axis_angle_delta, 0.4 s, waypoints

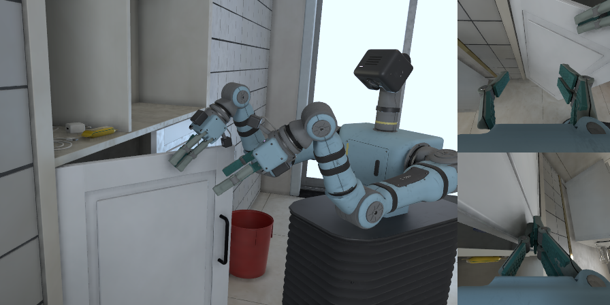R 622 -134 888, 69 -1 -72, 2 100 0, 0. L 600 73 892, 55 -55 -63, -70 -71 1, 90. Camera 1009 768 1148, -50 -84 -23, -86 50 4

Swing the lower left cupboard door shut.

right position: 1.5 -5.5 0.0; rotation: -0.08 -1.00 -0.06 4.4
left position: 0.1 0.0 0.1; rotation: 0.91 0.40 0.05 0.2
